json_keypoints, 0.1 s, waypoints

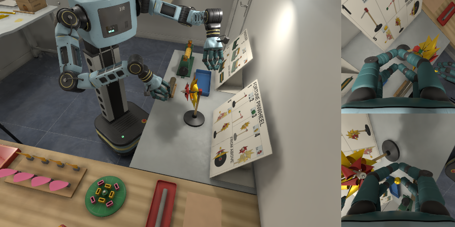R 541 -71 921, 43 42 -80, -74 -35 -58, 0, tips 19 -5 130, 19 8 130, -19 13 131, -19 -16 131. L 660 134 1051, 42 -30 -86, -33 -93 17, 0, tips 19 6 131, 19 -7 131, -19 -7 130, -19 6 131. Base. Camera 998 -602 1535, -42 54 -73, 75 66 6
{"right": {"points": [490.2, -121.3, 1017.1, 548.6, -67.3, 926.7, 533.8, -74.2, 915.2], "thumb": [18.6, -5.1, 130.3], "index": [18.6, 8.0, 130.5], "middle": [-18.6, 12.8, 131.0], "ring": [-18.6, -15.7, 130.8]}, "left": {"points": [609.9, 170.6, 1153.5, 656.8, 125.1, 1052.3, 663.3, 143.7, 1049.0], "thumb": [18.6, 6.1, 130.6], "index": [18.6, -6.8, 130.7], "middle": [-18.6, -6.8, 130.4], "ring": [-18.6, 6.2, 130.8]}, "base": [0.0, 0.0, 0.000]}

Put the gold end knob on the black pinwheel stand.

{"right": {"points": [497.6, -126.0, 1030.6, 557.7, -74.4, 939.9, 540.5, -75.8, 929.9], "thumb": [18.6, -2.4, 129.1], "index": [18.6, 5.0, 128.5], "middle": [-18.6, 7.5, 129.4], "ring": [-18.6, -10.3, 129.1]}, "left": {"points": [610.5, 172.9, 1149.2, 660.8, 121.1, 1052.8, 662.5, 139.7, 1045.8], "thumb": [18.6, 3.6, 129.7], "index": [18.6, -2.9, 128.9], "middle": [-18.6, -3.3, 128.8], "ring": [-18.6, 2.4, 129.2]}, "base": [0.1, 0.6, 0.000]}
